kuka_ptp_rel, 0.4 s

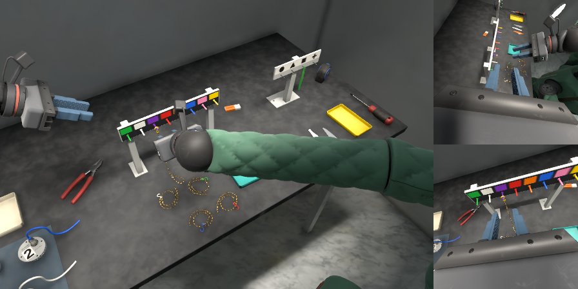R joints 155 -5 -91 95 -75 49 68, 402 470 238, 54 60 -59, 74 -67 0, 29. L joints 51 133 -16 95 -13 87 -41, 319 620 364, 58 -58 -57, -71 -71 0, 26. Torso joints 176. Camera -78 190 845, 62 19 -76, 29 -96 0

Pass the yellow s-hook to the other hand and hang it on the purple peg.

END
